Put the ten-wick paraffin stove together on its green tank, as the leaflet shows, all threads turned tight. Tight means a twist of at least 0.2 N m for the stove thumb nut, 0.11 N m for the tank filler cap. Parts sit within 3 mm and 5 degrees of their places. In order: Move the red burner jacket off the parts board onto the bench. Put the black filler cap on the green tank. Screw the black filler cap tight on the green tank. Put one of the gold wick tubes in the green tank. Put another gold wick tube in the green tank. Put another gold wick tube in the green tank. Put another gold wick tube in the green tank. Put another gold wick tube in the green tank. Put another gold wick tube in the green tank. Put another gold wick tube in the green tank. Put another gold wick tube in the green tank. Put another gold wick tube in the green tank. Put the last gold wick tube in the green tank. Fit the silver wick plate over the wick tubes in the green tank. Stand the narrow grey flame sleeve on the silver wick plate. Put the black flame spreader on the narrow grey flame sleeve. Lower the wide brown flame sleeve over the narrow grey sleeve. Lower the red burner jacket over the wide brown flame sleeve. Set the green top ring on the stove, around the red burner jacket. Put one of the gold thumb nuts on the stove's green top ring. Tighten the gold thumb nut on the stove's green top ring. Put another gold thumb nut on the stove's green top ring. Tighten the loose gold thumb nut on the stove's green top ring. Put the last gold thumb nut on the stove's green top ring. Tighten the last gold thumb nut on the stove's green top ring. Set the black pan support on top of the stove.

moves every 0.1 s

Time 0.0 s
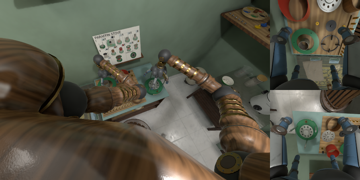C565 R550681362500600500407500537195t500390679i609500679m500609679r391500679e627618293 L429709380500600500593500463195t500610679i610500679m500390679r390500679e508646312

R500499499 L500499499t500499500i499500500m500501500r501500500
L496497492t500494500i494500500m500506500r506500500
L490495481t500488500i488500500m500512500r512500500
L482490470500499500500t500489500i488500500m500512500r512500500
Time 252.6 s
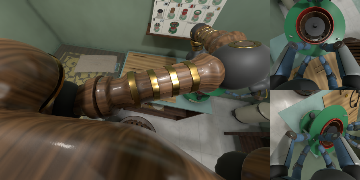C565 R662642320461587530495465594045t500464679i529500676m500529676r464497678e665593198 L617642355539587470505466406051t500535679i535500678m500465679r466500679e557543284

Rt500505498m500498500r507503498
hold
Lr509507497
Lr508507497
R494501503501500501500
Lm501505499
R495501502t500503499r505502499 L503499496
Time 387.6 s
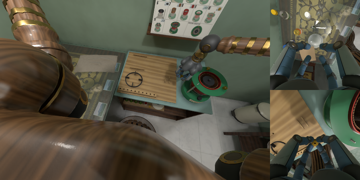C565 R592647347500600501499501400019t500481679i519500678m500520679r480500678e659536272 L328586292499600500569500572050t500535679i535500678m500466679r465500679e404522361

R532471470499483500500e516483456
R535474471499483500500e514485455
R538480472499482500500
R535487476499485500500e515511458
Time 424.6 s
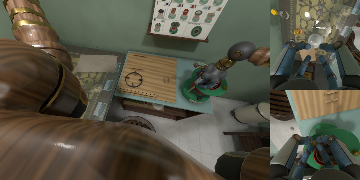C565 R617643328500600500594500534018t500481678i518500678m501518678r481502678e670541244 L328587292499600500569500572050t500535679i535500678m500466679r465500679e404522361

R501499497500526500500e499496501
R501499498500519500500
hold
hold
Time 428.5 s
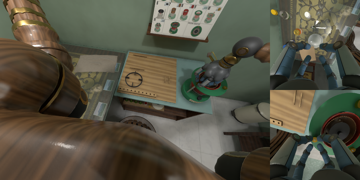C565 R617637328500600500579500439027t500477679i523499679m501523679r476501679e668536243 L328587292499600500569500572050t500535679i535500678m500466679r465500679e404522361

R488493504500491500500t500486500i514501500m499514500r486500500
R481492507500486500500t500483500i517501500m500517500r483500500e495497518
R476494509500482500500t500483500i519500500m500518500r482500500e494498523
R473497510500481500500t500483500i519500500m500519500r481500500e493502527
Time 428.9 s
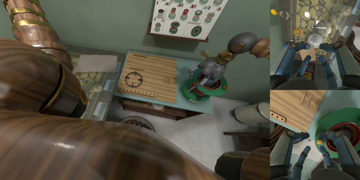C565 R609634332500600500590500456064t500457679i541500678m500541679r459500678e667534250 L328587292499600500569500572050t500535679i535500678m500466679r465500679e404522361

R471502511500481500500t500483500i519500500m500519500r481500500e493506529
R467508511500481500500t500482500i519500500m500519500r481500500e491510534
R464513511500481500500t500482500i519500500m500519500r481500500e489512537
R462519512500482501500t500483500i519500500m500518500r482500500e487518540
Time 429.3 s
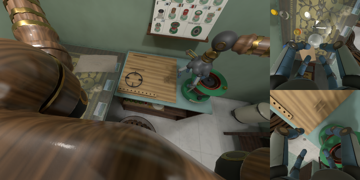C565 R595638337500600499599500484110t500435679i564500678m500564679r436500679e663538264 L328587292499600500569500572050t500535679i535500678m500466679r465500679e404522361

R460523512501482501500t500483500i518500500m500518500r482500500e484519541
R459524512501481500500t500483500i518500500m500518500r482500500
R459524512501481500500t500482500i518500500m500519500r481500500
R459523512501482501500t500484500i518500500m500519500r482500500e476521540
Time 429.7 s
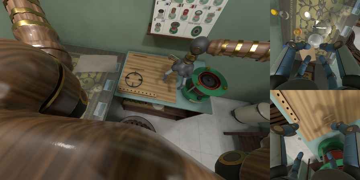C565 R576648343500600499599500513155t500412679i587500679m500587679r413500679e655546282 L328587292499600500569500572050t500535679i535500678m500466679r465500679e404522361

R460522512501482501500t500483500i518500500m500518500r482500500e476518537
R460521513501481501500t500487501i515500500m500515500r485500500e472519537
R460520513501481500500t500491500e470519536
R459519512501481500500t500495500e469518534
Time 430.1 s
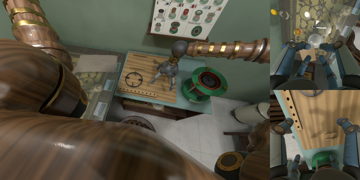C565 R558658349500600499591500540194t500394679i607500679m500607679r393500679e643554299 L328586292499600500569500572050t500535679i535500678m500466679r465500679e404522361

R460517513501481501500e467515532
R460518513500482501500t500500499
R461517513501482500500t500501500
R461516513501481500500e464516526
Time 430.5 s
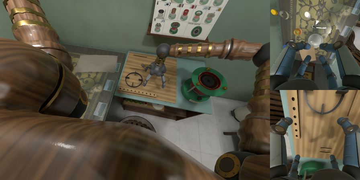C565 R541667355500600499576500565195t500392679i608500679m500608679r392500679e628562312 L328587292499600500569500572050t500535679i535500678m500466679r465500679e404522361

R460516513501481501500e463515524
R460516513501482501500e462516522
R461516513501482501500e462513520
R460516513501481501500
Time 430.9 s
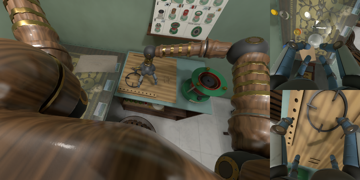C565 R525674361500600499557501582195t500392679i608500679m500608679r392500679e612568322 L328587292499600500569500572050t500535679i535500678m500466679r465500679e404522361

R460515513501481500500
R461515513501482500500e457516515
R463515512501483501500e460514512
R470511508501486501500e469510508
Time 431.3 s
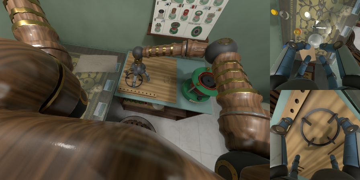C565 R506682368501600498528501596195t500392679i608500679m500608679r392500679e594574328 L328587292499600500569500572050t500535679i535500678m500466679r465500679e405522361

R480506503501491501500
R491501500501496501500
hold
R501499499501500500500
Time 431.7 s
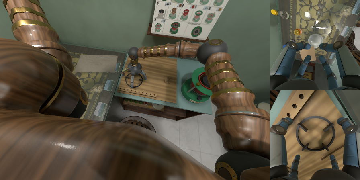C565 R500684369500600499520501598195t500392679i608500679m500608679r392500679e589575329 L328587292499600500569500572050t500535679i535500678m500466679r465500679e405522361

hold
hold
R499504499501500500500
R497509499
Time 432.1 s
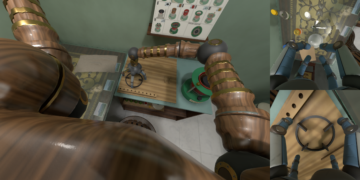C565 R500684369500600500520500598195t500392679i608500679m500608679r392500679e589576330 L328587292499600500569500572050t500535679i535500678m500466679r465500679e405522361

R498511498
R500509499
R501505499
hold
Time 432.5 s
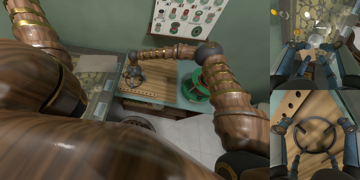C565 R499689369500600500520500598195t500392679i608500679m500608679r392500679e588579329 L328587292499600500569500572050t500535679i535500678m500466679r465500679e405522361

hold
hold
R500499499t500505500i495500500m500496500r505500500
hold
Ri495500500m500496500r504500500
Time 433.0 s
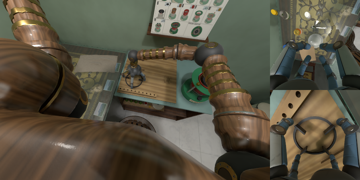C565 R499689369500600500520500598188t500397679i603500679m500604679r397500679e588579329 L328587292499600500569500572050t500535679i535500678m500466679r465500679e405522361

Rt500502500i496500500m500496500r504500500
Rt500502500i496500500r504500500
Rt500502500i496500500m500497500r504500500
Rt500503500i496500500m500497500r504500500
Rt500503500i496500500m500497500r504500500
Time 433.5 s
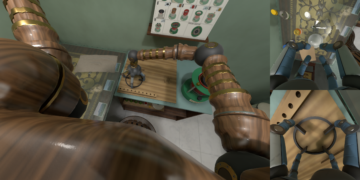C565 R499689369500600500520500598178t500401679i597500679m500599680r403500679e588579329 L328587292499600500569500572050t500535679i535500678m500466679r465500679e405522361

Rt500503500i496500500m500497500r504500500
Rt500503500i501500500m500497500r499500500
Rt500499500m500497499
Rm500497499
Rt500503501i494500501m500497501r506500501
Rt500511501i484500502m500487502r516500502
Rt500518502i474500502m500477503r525500502
Rt500518501i473500502m500475502r526500502
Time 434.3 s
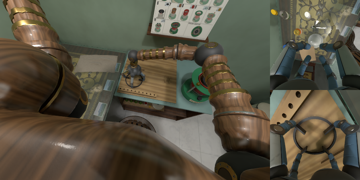C565 R499689369500600500520500598171t500404679i595500679m500594679r405500679e588579329 L328587292499600500569500572050t500535679i535500678m500466679r465500679e405522361

R504493498
R511484496e511488499
R523477492e524481496
R537474489e537480491
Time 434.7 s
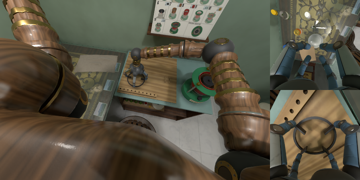C566 R507682367500600501520499598170t500404679i595501679m500594679r405501679e594574328 L328587292499600500569500572050t500535679i535500678m500466679r465500679e405522361

R545474486e543480487
R547474485e543483484
R547475486e541483482
R547475487e541479480
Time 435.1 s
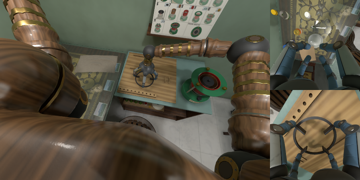C565 R526672361500600501520499598170t500404679i595501679m500594679r405501679e613566321 L328588292499600500569500572050t500535679i535500678m500466679r465500679e404523361

R547475487e539479478
R547473487e537480476
R547471488499499500500e535478474
R547473489e535480471
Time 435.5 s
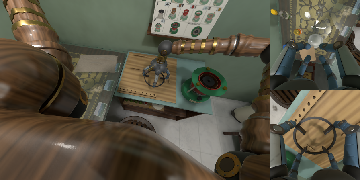C565 R547660356500600501519499598170t500404679i595501679m500594679r405501679e631555310 L328587292499600500569500572050t500535679i535500678m500466679r465500679e404522361

R546471491e532478470
R546471491e530479469
R545471492e528481468
R545470492e524480468
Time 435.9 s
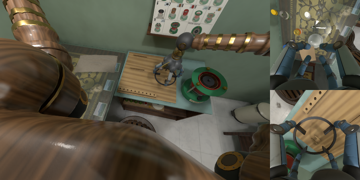C565 R566647353499600501519500598170t500404679i595501679m500594679r405501679e645546295 L328587292499600500569500572050t500535679i535500678m500466679r465500679e404522361

R546471492e522481467
R546470492500499499500e521483466
R546472492e520485465
R547474491e518486465
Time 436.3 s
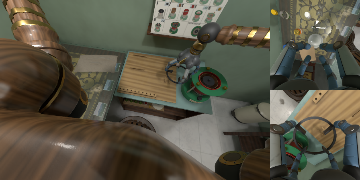C565 R587635350500600501517499598170t500404679i595501679m500594679r405501679e655537278 L328587292499600500569500572050t500535679i535500678m500466679r465500679e404522361

R548477490e516488465
R549482489e515492465
R551487488e514495465
R552491486e514497463
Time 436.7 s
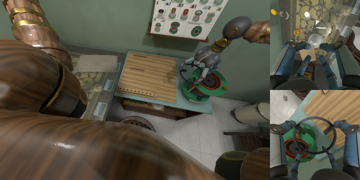C565 R608628345500600501517499598170t500404679i595501679m500594679r405501679e663533261 L328587292499600500569500572050t500535679i535500678m500466679r465500679e404522361

R553495486e512500466
R553499486e510503469
R552501486t500517502i474500502m500476502r526501502e508504472
R551503487e507505474
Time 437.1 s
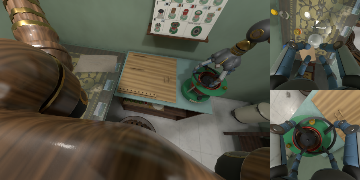C565 R631628340500600500518500598170t500404679i595501679m500594679r405501679e667534246 L328587292499600500569500572050t500535679i535500678m500466679r465500679e403522361

R542506489e506507480
R527511492e504509490
R513511496e502507498
Re500503502
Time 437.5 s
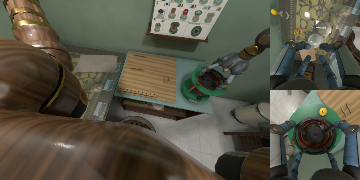C565 R642633337500600500518500598170t500404679i595501679m500594679r405501679e669538239 L328587292499600500569500572050t500535679i535500678m500466679r465500679e403522361

R500499499
hold
hold
hold
hold
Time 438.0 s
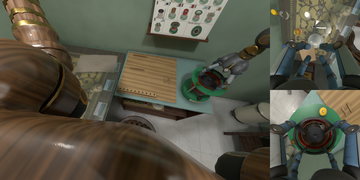C565 R642632337500600500518499598170t500404679i595501679m500594679r405501679e670537239 L328586292499600500569500572050t500535679i535500678m500466679r465500679e404522361

R500506499
R500512499
R500513499
R500510499
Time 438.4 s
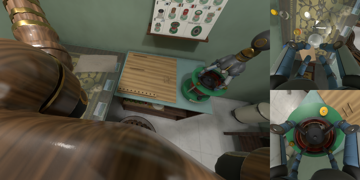C565 R642636337500600500518500598170t500404679i595501679m500594679r405501679e670540240 L328586292499600500569500572050t500535679i535500678m500466679r465500679e404522361

hold
R500500499500500500500
Ri474501502m500477502
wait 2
Rt500508502i487500502m500488502r513500502
Rt500499500i500499500m500499500r500500501
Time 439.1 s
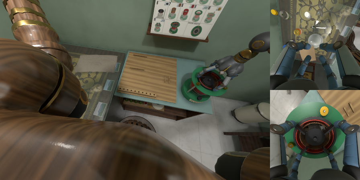C565 R642638337500600500518500598173t500403679i596501679m500595679r403501679e670541240 L328586292499600500569500572050t500535679i535500678m500466679r465500679e404522361

Ri501500500m500501500r499500500
Rt500499500i501500500m500501500r499500500
Rt500499500i502500500m500502500r499500500
Rt500498500i502500500m500502500r498500500
Rt500493500i507500500m500507500r493500500
Rt500495500i506500500m500506500r494500500
Rr497499500
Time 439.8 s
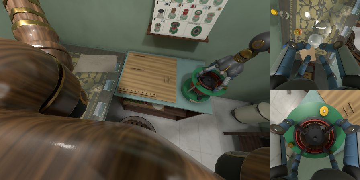C565 R642638337500600500518500598184t500397679i602501679m500601679r398501679e670541240 L328586292499600500569500572050t500535679i535500678m500466679r465500679e404522361

R500500498
R500494498e499496502
R500484498e498490501
R499474493i500499500e498485494
